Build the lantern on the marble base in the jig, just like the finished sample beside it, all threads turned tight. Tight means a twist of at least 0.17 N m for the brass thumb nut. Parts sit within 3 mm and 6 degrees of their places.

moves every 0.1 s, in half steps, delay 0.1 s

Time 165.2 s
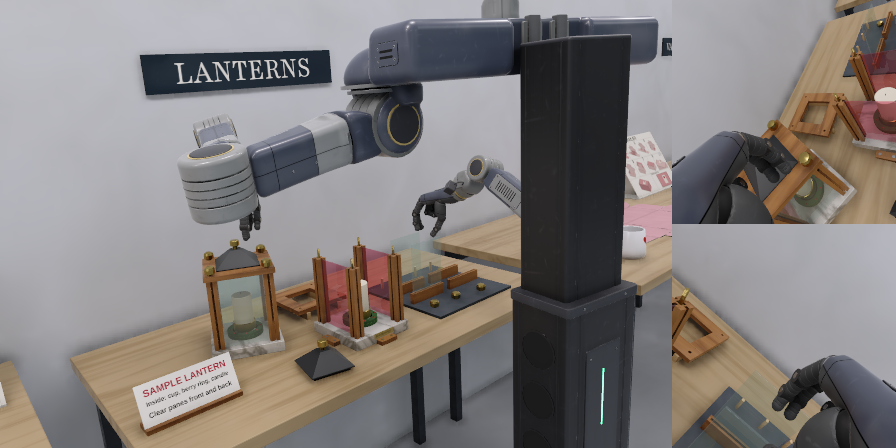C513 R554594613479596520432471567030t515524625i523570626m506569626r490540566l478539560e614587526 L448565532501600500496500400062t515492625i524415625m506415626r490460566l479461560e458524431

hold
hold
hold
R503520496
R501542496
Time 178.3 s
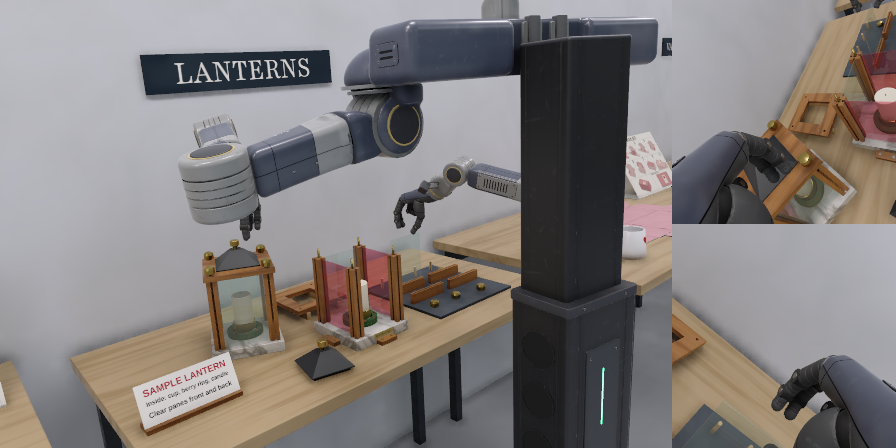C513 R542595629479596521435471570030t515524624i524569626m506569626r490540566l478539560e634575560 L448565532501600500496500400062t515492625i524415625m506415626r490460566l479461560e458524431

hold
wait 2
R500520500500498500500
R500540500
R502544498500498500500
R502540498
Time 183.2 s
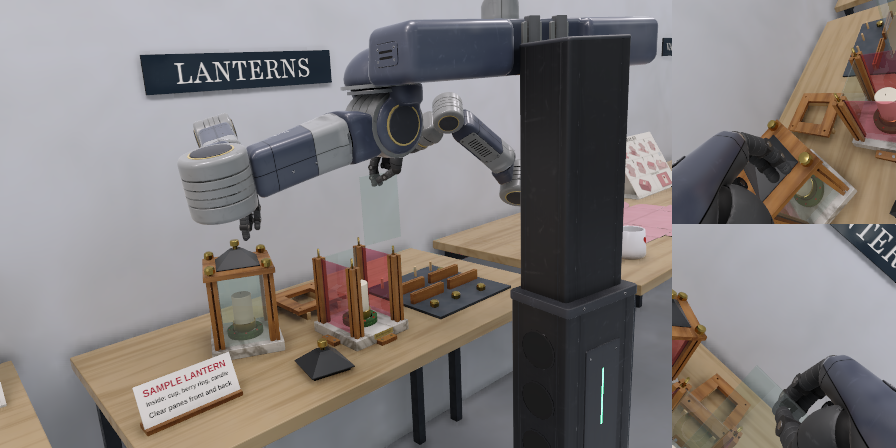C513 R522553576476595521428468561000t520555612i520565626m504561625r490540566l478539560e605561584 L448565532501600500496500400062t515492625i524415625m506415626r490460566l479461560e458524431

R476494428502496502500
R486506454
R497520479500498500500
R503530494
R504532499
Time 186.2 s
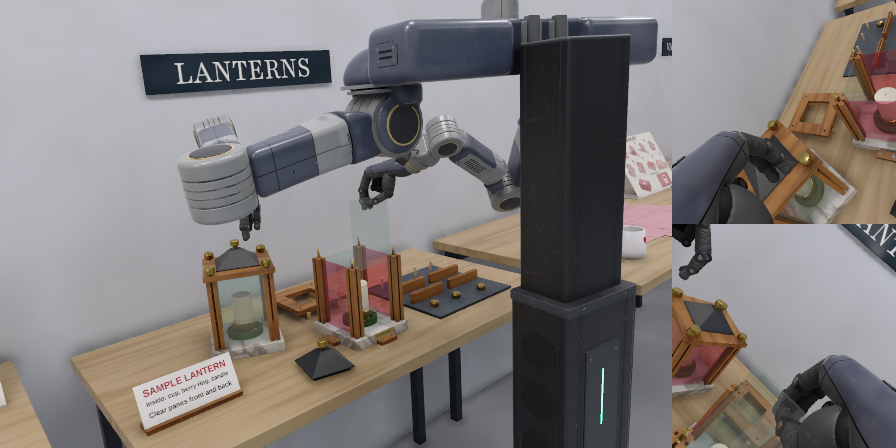C513 R515564560474594522425466557000t520555612i520565626m504561625r490540566l478539560e598564581 L448565532501600500496500400062t515492625i524415625m506415626r490460566l479461560e458524431

R504550499
R504568499502500500500e547522482
R505576497e546516486
R504576499e544512488
R504570499e536508489
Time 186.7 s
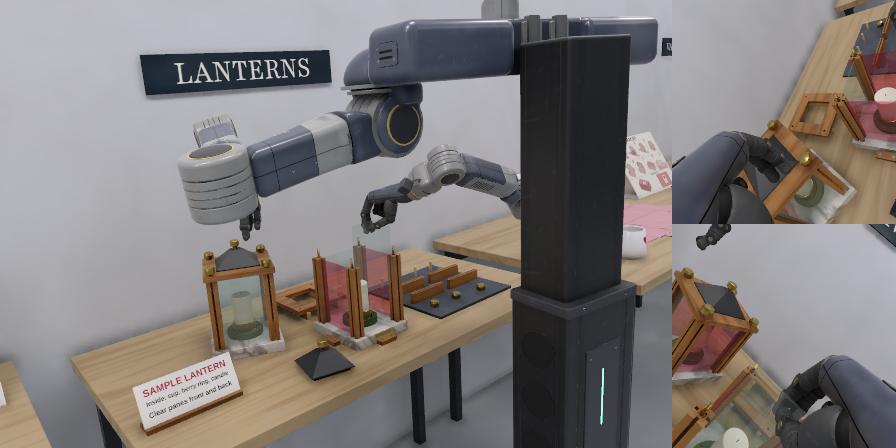C513 R515580560473594523425465556000t520555612i520565626m504561625r490540566l478539560e608568578 L448565532501600500496500400062t515492625i524415625m506415626r490460566l479461560e458524431

R502562498e527504492
R502554498e521502495
R504548499e515502496
R504542501e510502497
R502534500
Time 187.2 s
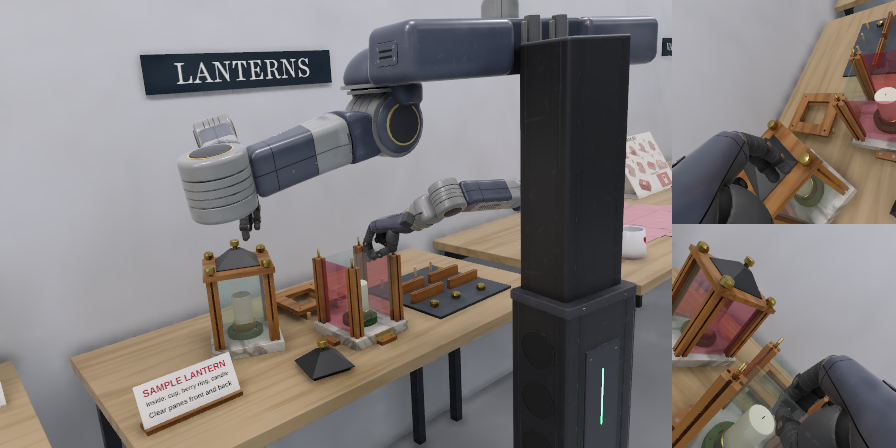C513 R516597560473594523425465556000t520555612i520565626m504561625r490540566l478539560e615569575 L448565532501600500496500400062t515492625i524415625m506415626r490460566l479461560e458524431

R502528500
R502522498
R504516499
hold
hold
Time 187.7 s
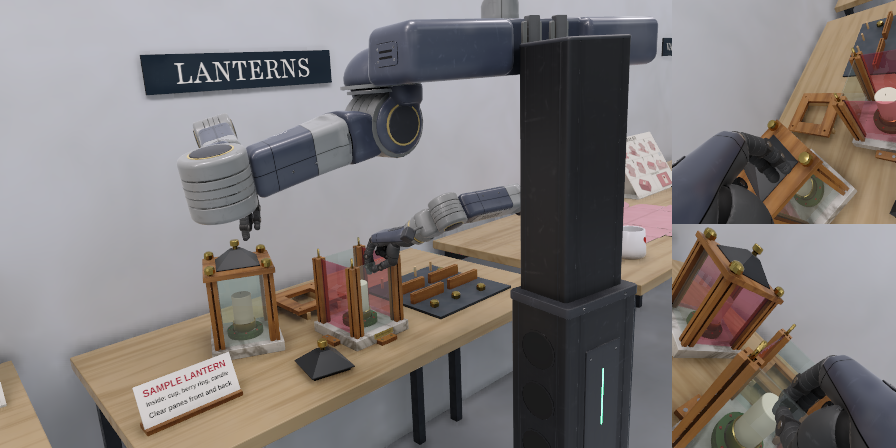C513 R515603560473594523425465556000t520555612i520566626m504561625r490540566l478539560e617570575 L448565532501600500496500400062t515492625i524415625m506415626r490460566l479461560e458524431

R502500500t501508494i500494499m500499500
Rt500503498i500498500m500499500
Rt500499500i500501500m500501500
Rt500498501i500502500m500502500
Rt500497501i499503500m500503500
Rt500496501i499504500m499504500
Rt497483507i501504499m501505500
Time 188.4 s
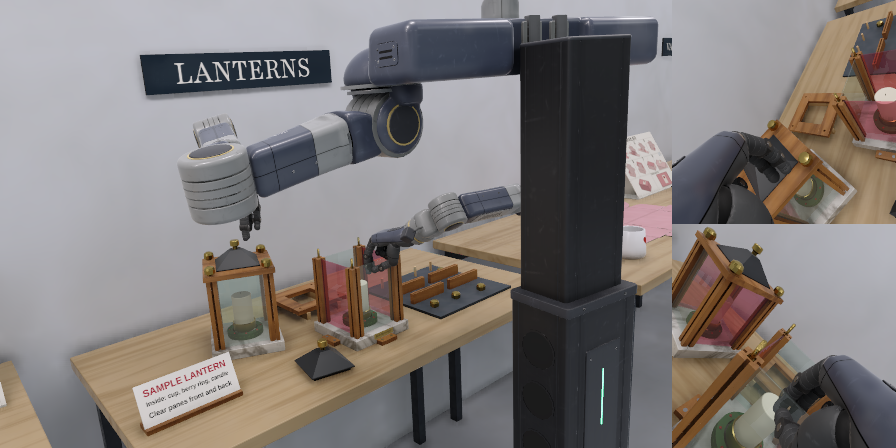C513 R515603560473594523425465556000t520553613i520568627m503564626r490540566l478539560e617570575 L448565532501600500496500400062t515492625i524415625m506415626r490460566l479461560e458524431

R504496499t496479509i503501499m502504500
R504482499t496480508i503499499
R502466500t498487505m502501500
R502448498t499493503i501499500
R502436498t499496501e483496508
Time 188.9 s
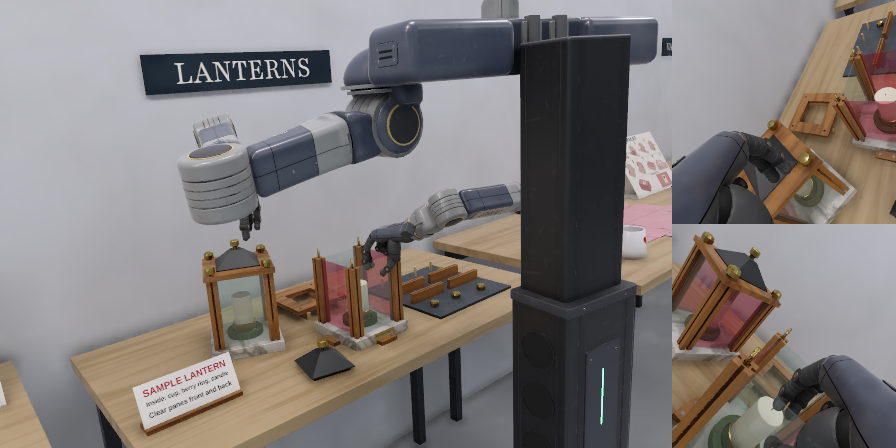C513 R515600560473594523425465556026t516529623i523570626m505569626r490540566l478539560e616570575 L448565532501600500496500400062t515492625i524415625m506415626r490460566l479461560e458524431

R502434498e479494509
R502440500e479496507
R504452501e481498503
R504466499e485498504
R502480498
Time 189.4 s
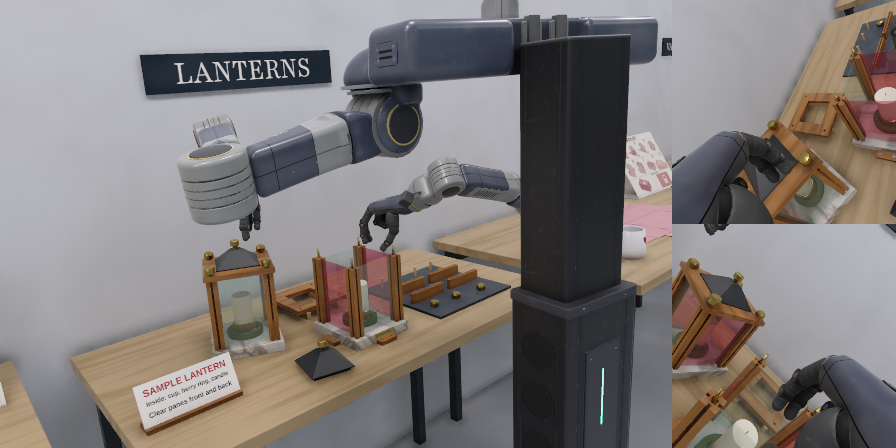C513 R516584560473594523425465556030t515525624i523570626m506569626r490540566l478539560e611569576 L448565532501600500496500400062t515492625i524415625m506415626r490460566l479461560e458524431

hold
hold
hold
B503500504
B510502517
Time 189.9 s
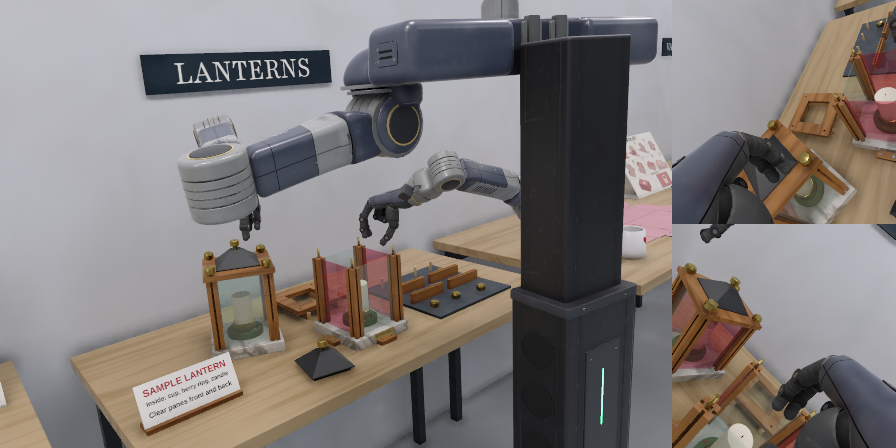C513 R515581560473594523425465556030t515525624i523570626m506569626r490540566l478539560e610569577 L448565532501600500496500400062t515492625i524415625m506415626r490460566l479461560e458524431

B520504535
B529506550
L494504503500500500500 B534508559
L495502503 B536508562
B534507559
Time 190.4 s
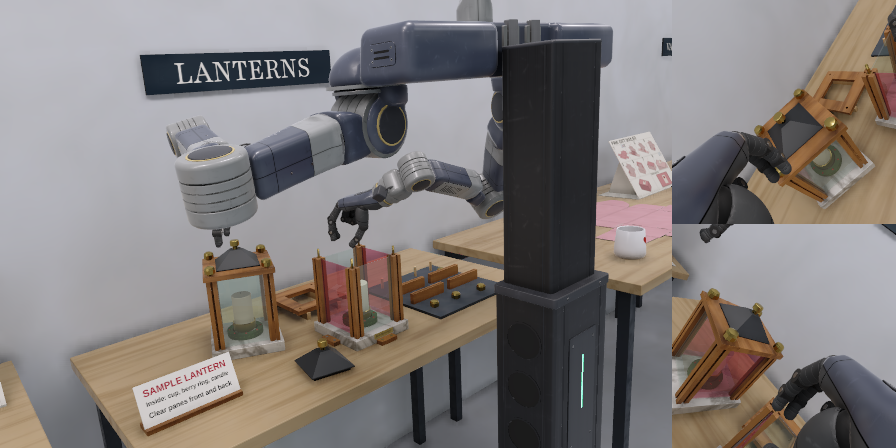C513 R494581560470594518417465543030t515525624i523570626m506569626r490540566l478539560e588569590 L432565521500600500513500401062t515492625i524415625m506415626r490460566l479461560e459524424

B529506550
B521505536
B511502519
hold
hold
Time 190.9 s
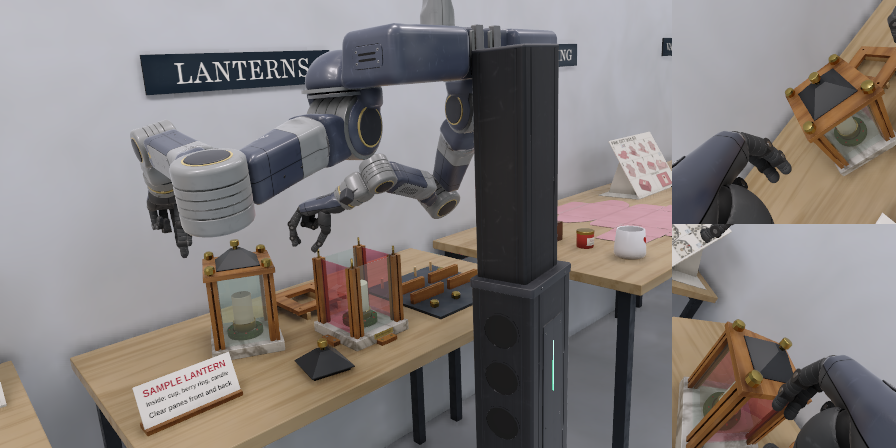C513 R475582557468594514411465531030t515525624i523570626m506569626r490540566l478539560e561569601 L419565509501600501527500404062t515492625i524415625m506415626r490460566l479461560e461524416

hold
hold
hold
hold
hold
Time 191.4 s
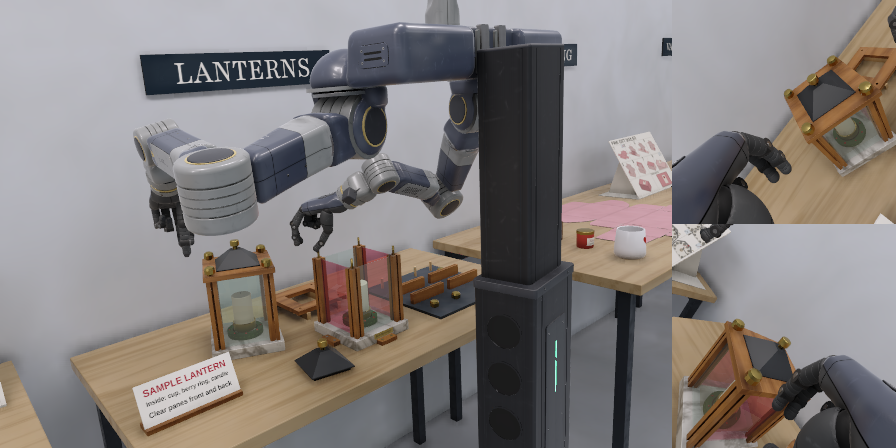C513 R476581557468594514412465531030t515525624i523570626m506569626r490540566l478539560e561569601 L420565510500600500527500404062t515492625i524415625m506415626r490460566l479461560e461524416

hold
R506496501t500499501m500501500
R503484505500498500500t500490501i500509500m500509500
R503474508t500487500i500513500m500513500
R502474516498494498500
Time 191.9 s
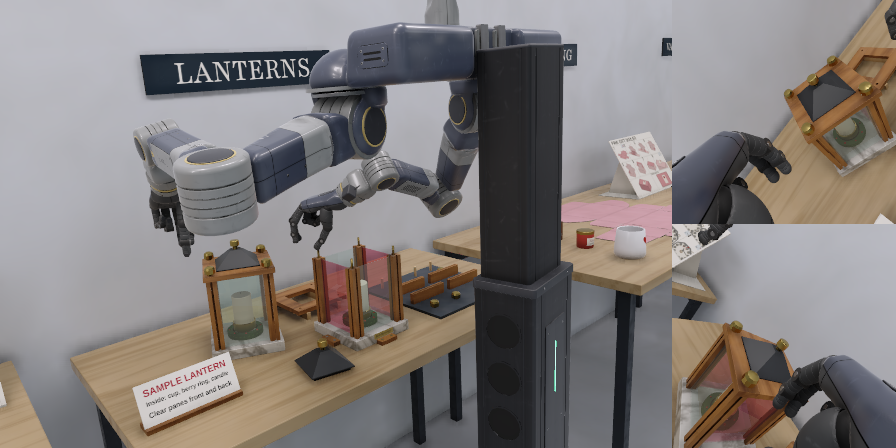C513 R476579557468594513411465530041t515519625i523575626m506575626r490540566l478539560e561568602 L420564510500600500527500404062t515492625i524415625m506415626r490460566l479461560e461524416

R502480527499490496500
R505488535499486496500
R506498541499484496500 L504498501
R507510555499480494500
R505520569497474492500e576444549
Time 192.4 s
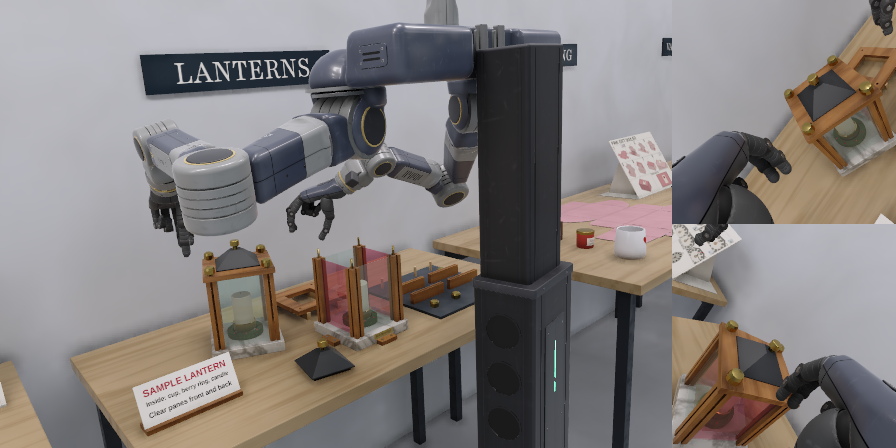C513 R476576566470595509407469520056t515512624i523583626m506582626r490540566l478539560e568564608 L420565510500600500527500404062t515492625i524415625m506415626r490460566l479461560e461524416

R505532581497468490500
R506542588498466488500
R508546590498466488500
R506548586498466488500
R505546581499470490500
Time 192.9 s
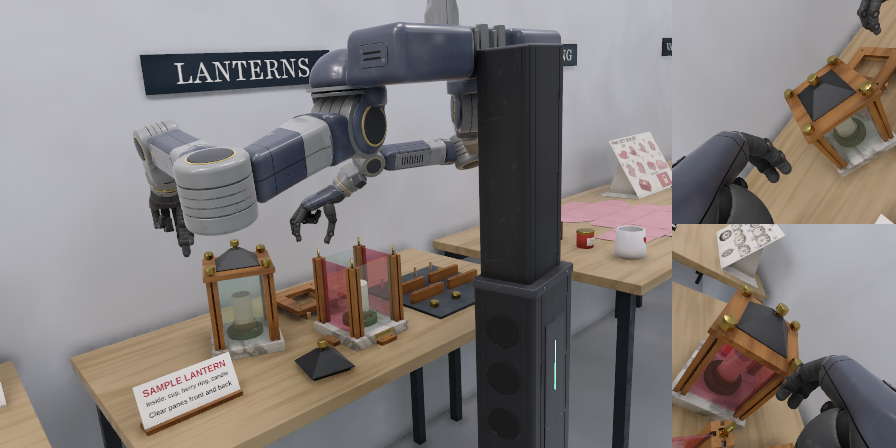C513 R478587589481598500402481490056t515512624i523583626m506583626r490540566l478539560e585543621 L420565510500600500527500404062t515492625i524415625m506415626r490460566l479461560e461524416

R504544577501472492500e487444518
R504546575501472490500e486500502
R504554577503470490500e479540491
R504562577503466490500e469552488
R504566577503466490500e458548486
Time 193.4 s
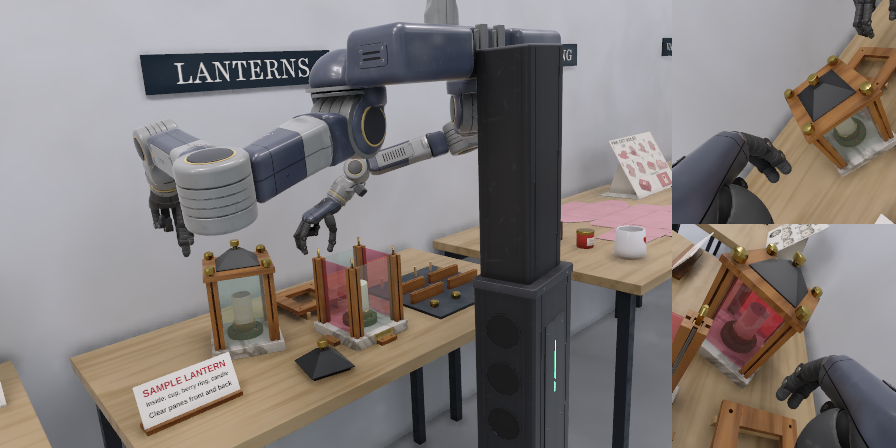C513 R479602612491600497407491464056t515512624i523583626m506582626r490540566l478539560e583534625 L420565510500600500527500404062t515492625i524415625m506415626r490460566l479461560e461524416

R505566569503470492500e447538487
R506564561505474493500
R505564551505480493500
R503560539505486495500
R502554527504490499500
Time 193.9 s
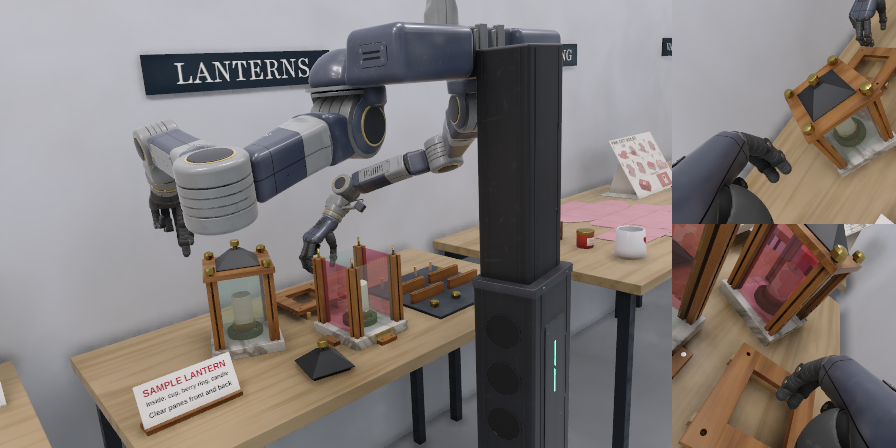C513 R479620629499600498418498442056t515512624i523583626m506582626r490540566l478539560e569544621 L420565510500600500527500404062t515492625i524415625m506415626r490460566l479461560e461524416

R504544515502494498500
R505530507
R502512502502500500500
hold
hold
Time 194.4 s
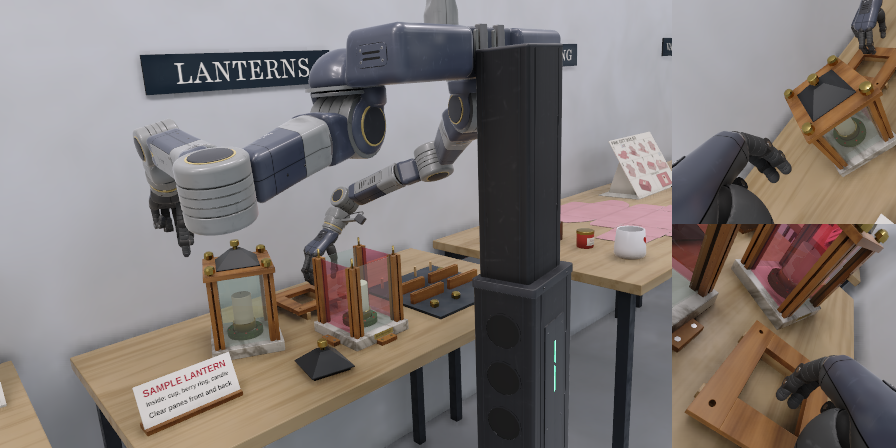C513 R479629632500600500421500439056t515512624i523583626m506583626r490540566l478539560e561549618 L420565510500600500527500404062t515492625i524415625m506415626r490460566l479461560e461524416

hold
R502514500
R502528500
R502532500
R502528500
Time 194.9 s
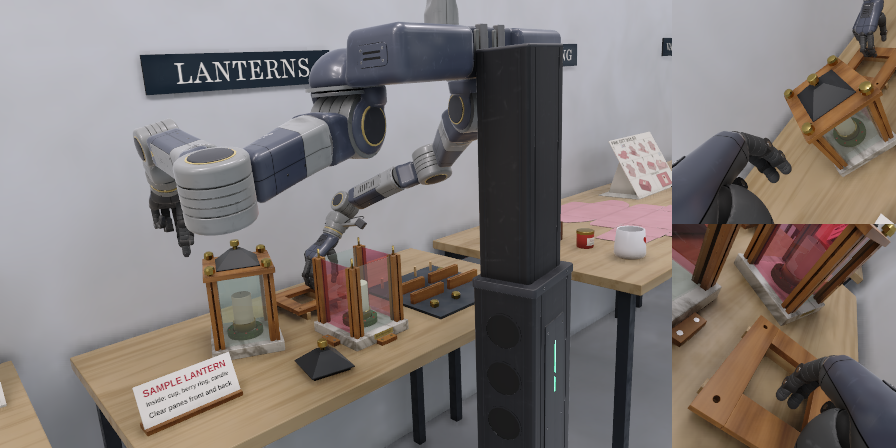C513 R480633632500600500421500439056t515512624i523583626m506582626r490540566l478539560e560550617 L420565510500600500527500404062t515492625i524415625m506415626r490460566l479461560e461524416

R502524498
R502518498
hold
R502502498
hold
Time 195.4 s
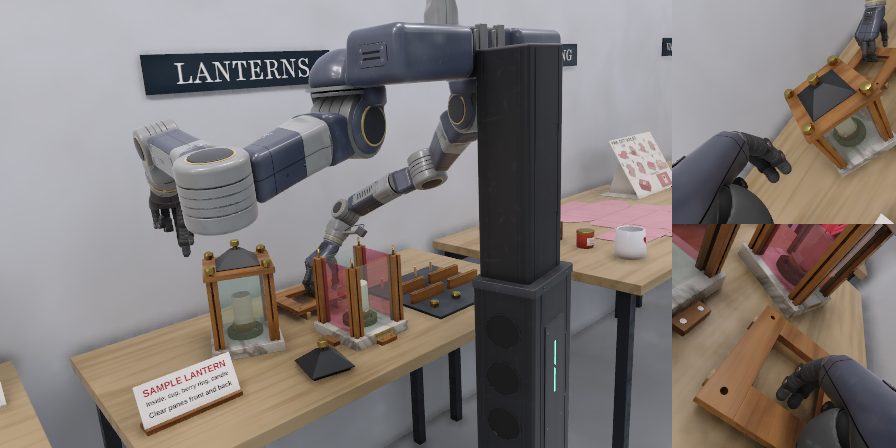C513 R479638632500600500421500439056t515512624i523583626m506582626r490540566l478539560e556553614 L420565510500600500527500404062t515492625i524415625m506415626r490460566l479461560e461524416

hold
Rt500506500i500496500m500495500
hold
Rt500506500i500495500m500494500
Rt500504500i500495500m500494500
Rt500504500i500494500m500494500
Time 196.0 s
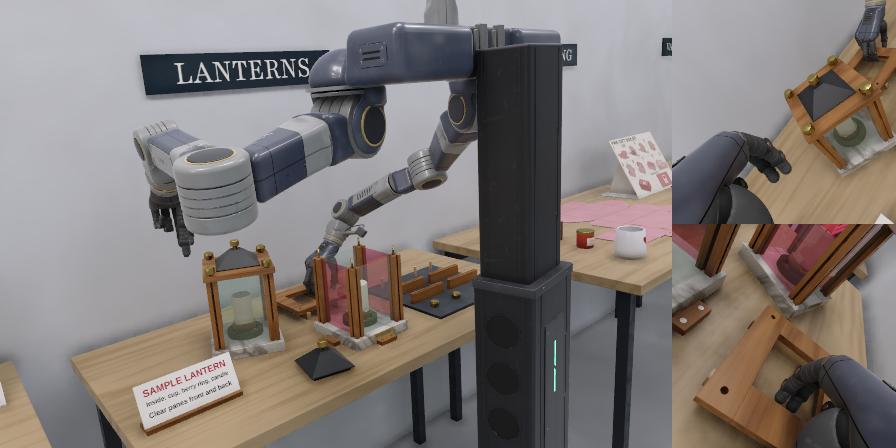C513 R479638632500600500421500439044t515518624i523578626m506576626r490540566l478539560e556553614 L420565510500600500527500404062t515492625i524415625m506415626r490460566l479461560e461524416

Rt500503500i500494500m500494500
Rt500504500i500494500m500494500
Rt500504500i500494500m500500499
Rt500499500i500496500
Rt501513497i500493498m500492497r500500498l501500498
Rt502527492i499487496m499485496r500500497l501500497
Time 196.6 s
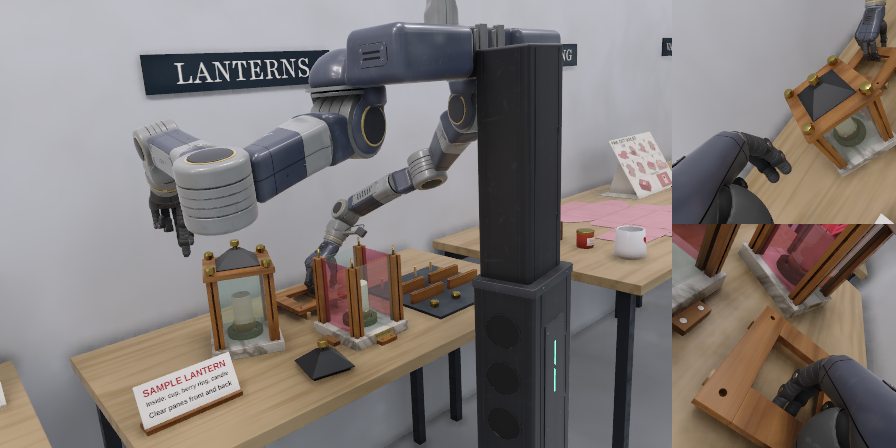C513 R479638632500600500421500439035t515521625i524570626m506571625r490540566l478539560e556553614 L420565510500600500527500404062t515492625i524415625m506415626r490460566l479461560e461524416

Rt503537487i498482494m499482494r500500497
R502494498r500500497l501500497
R502476500t504537486i498481494m500482493r500500497e508484513
R502454500r500500497l500500498
R502428498r500500497l500500498
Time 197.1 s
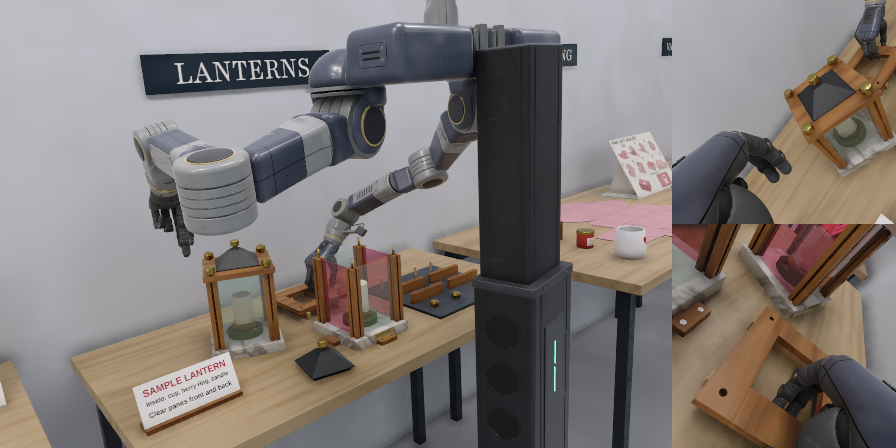C513 R479636632500600500421500439031t515523624i524568625m506569625r491540562l479539556e557551615 L420565510500600500527500404062t515492625i524415625m506415626r490460566l479461560e461524416

R505410495
R507404493t504536486r500501497l500501498e538454529
R509406491e533452527
R512406486e535454521
R517406480m498481492r499501499l500501499e536454519
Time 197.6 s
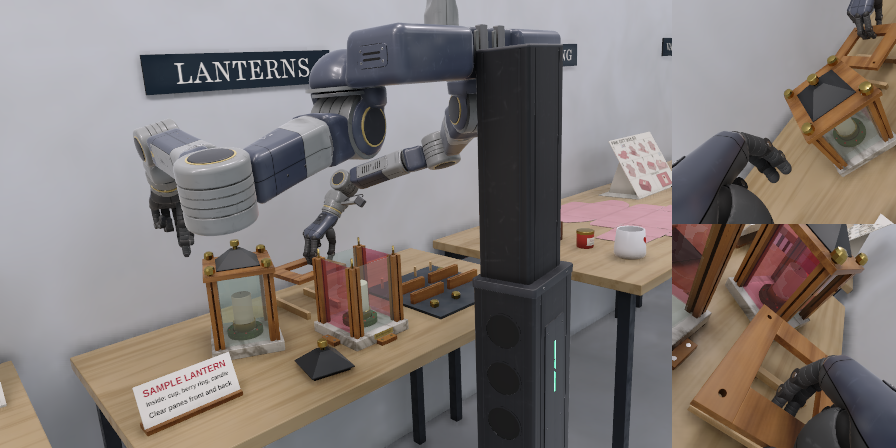C513 R480613631500600501421500439031t515523624i525568625m508569625r491541558l479540553e568541623 L420565510500600500527500404062t515492625i524415625m506415626r490460566l479461560e461525416

R522412475e536458515
R524420471e535464511
R527432467t505536486r500501499l500501499e537468507
R529444464498500502500e538474503
R532454460e536478501
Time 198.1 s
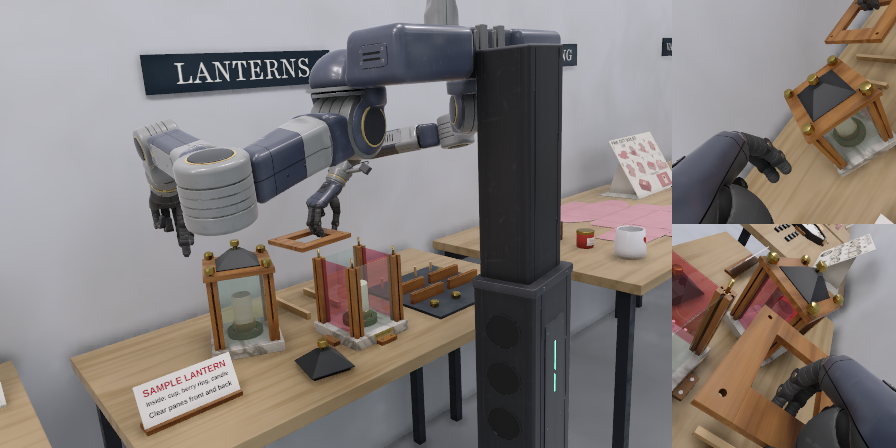C513 R486591624500600501421500439031t515523624i525568625m507569625r490542557l478541552e579529627 L420565510500600500527500404062t515492625i524415625m506415626r490460566l479461560e461525416

R534462456e538478499
R539470451
R542478447
R551486434498498502500e550494489
R559490423e561494484
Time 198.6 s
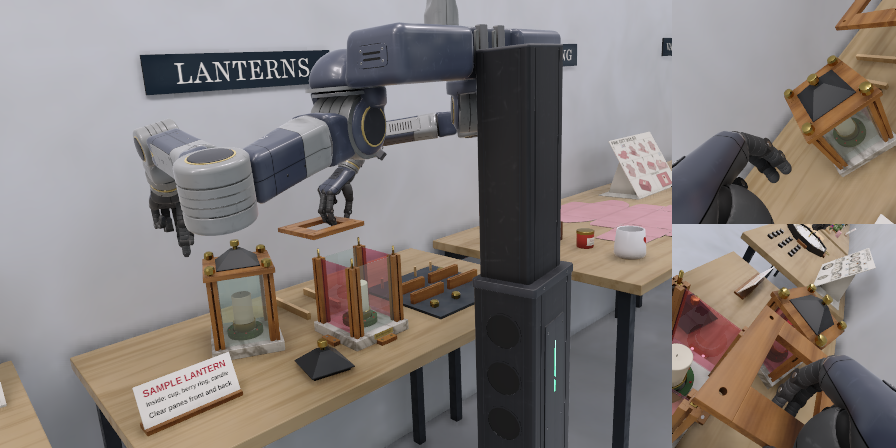C513 R496581611500600500421500439031t516523624i525569626m507569625r490542556l478542551e591524626 L420565510500600500527500404062t515492625i524415625m506415626r490460566l479461560e461524416

R564494420498500502500e557490482
R561498422e557494480
R554504429e547500480
R544506442e539500483
R532510460e528502488
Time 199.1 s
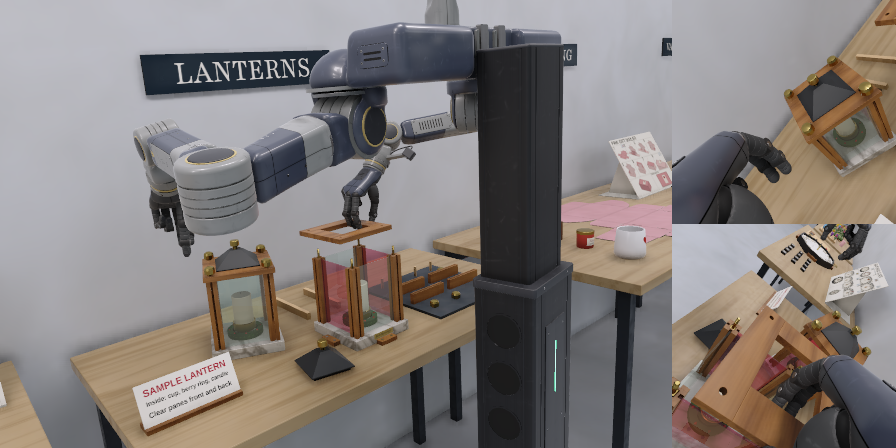C513 R511581590498600499421498439031t516523624i525569626m507569625r490542556l478542551e607522621 L421564510500600500527500404062t515492625i524415625m506415626r490460566l479461560e461524416

R519512476e515506492
R510508487498500502500e507504495
hold
hold
hold
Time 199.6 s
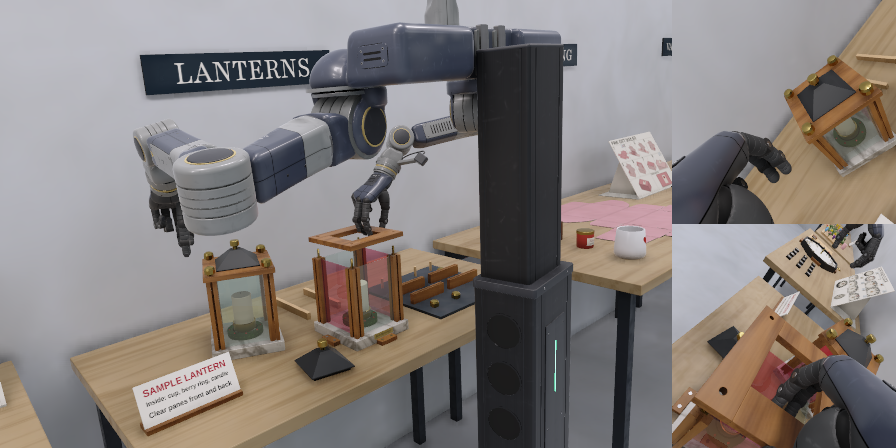C513 R516583584498600498421497439031t516523624i525569626m507569625r490542556l478542551e611522619 L420565510500600500527500404062t515492625i524415625m506415626r490460566l479461560e461524416

R500502500
R498506502
R498506502
R500506500
R500508498
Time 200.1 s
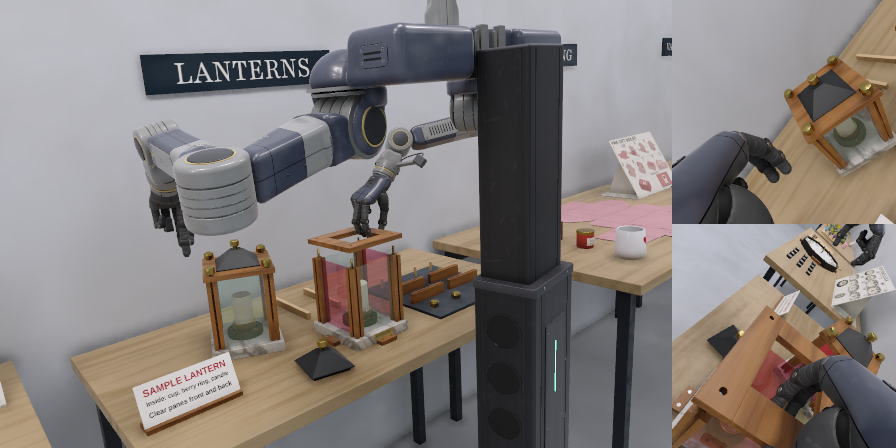C513 R515584585498600498421497439031t516523624i525569626m507569625r490542556l478542551e610523619 L420565510500600500527500404062t515492625i524415625m506415626r490460566l479461560e461524416

R500508498
R502508498
R502510500
R502510500
R502508498
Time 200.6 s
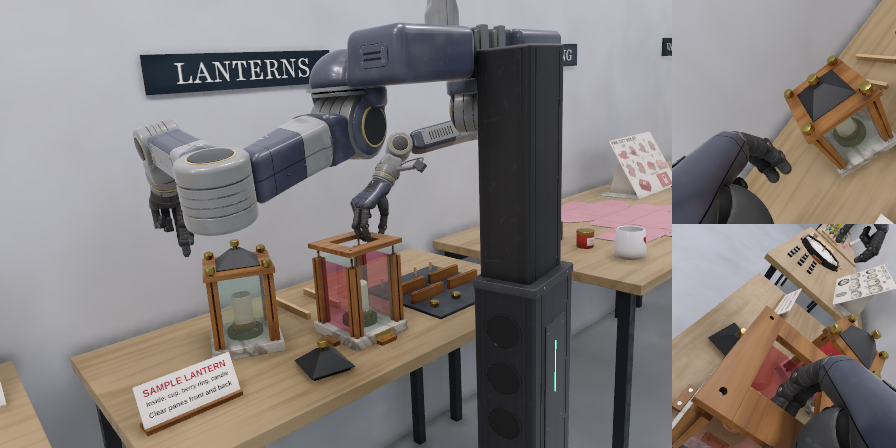C513 R515587585498600498421497439031t516523624i525569626m507569625r490542556l478542551e610525619 L420565510500600500527500404062t515492625i524415625m506415626r490460566l479461560e461524416

R502508498
R502508498
R502512498
R502498500
hold
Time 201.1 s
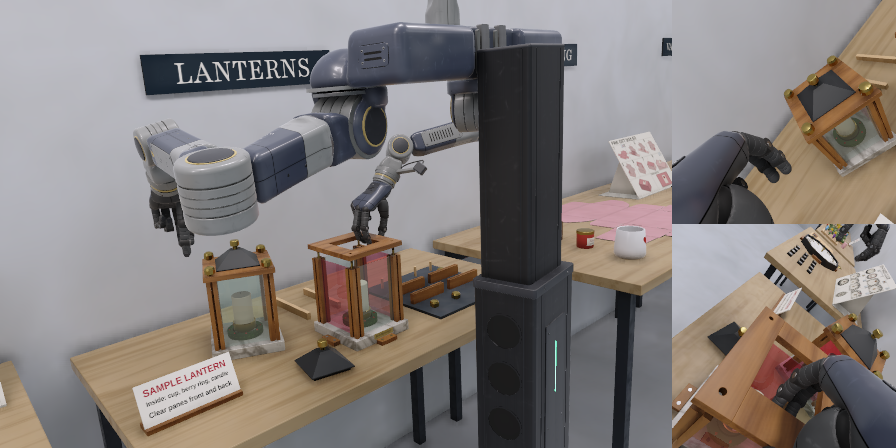C513 R515588585497600498421497439031t516523624i525568625m507569625r490542556l478542551e610526619 L421565510500600500527500404062t515492625i524415625m506415626r490460566l479461560e461524416

hold
hold
hold
hold
R504494499
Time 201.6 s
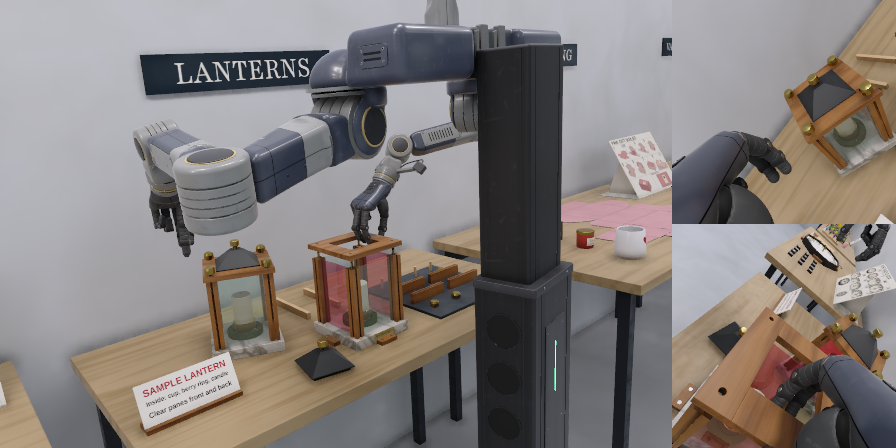C513 R515588585498600498421497439031t516523624i525568625m507569625r490542556l478542551e610526619 L420565510500600500527500404062t515492625i524415625m506415626r490460566l479461560e461524416

R502488498
hold
hold
R502498498
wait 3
R502500498
R502504498
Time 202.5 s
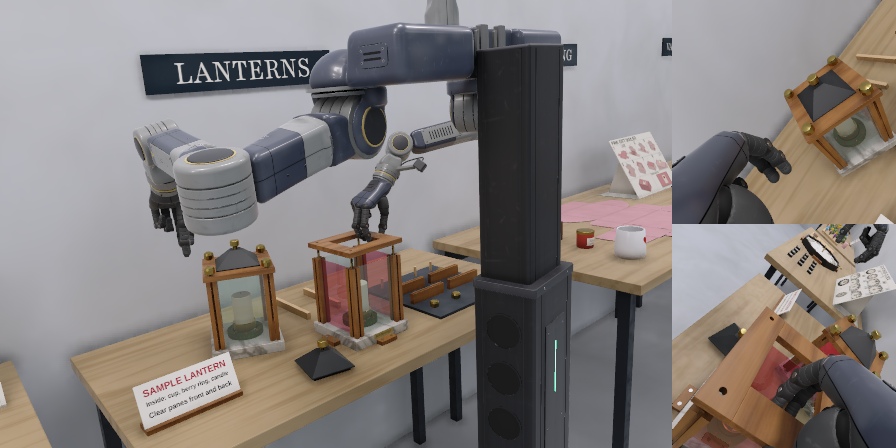C513 R515587585498600498421497439031t516523624i525568625m507569625r490542556l478542551e610525619 L420565510500600500527500404062t515492625i524415625m506415626r490460566l479461560e461524416

R500508498
R500510498
R502510498
R502498498
R504498501
